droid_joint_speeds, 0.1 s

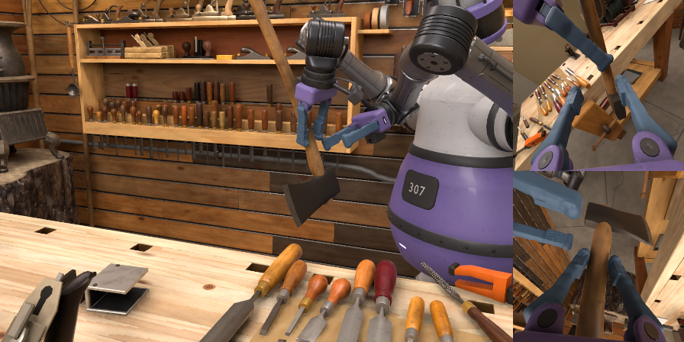R joints 123 -4 -107 67 -57 105 -49, 468 -5 198, -5 -32 -95, 91 36 -17, 30. L joints 121 -4 -102 124 60 -115 119, 400 1 182, 93 21 -30, 13 -96 -24, 54. Torso joints 166. Camera 970 898 373, -38 -90 -24, -92 39 0

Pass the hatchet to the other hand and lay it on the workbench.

[0.01, 0.14, -0.04, -0.01, -0.02, 0.02, -0.02, 1.00, 0.60, 0.17, -0.22, 0.20, 0.79, 0.16, 0.45, 0.45, 0.004]
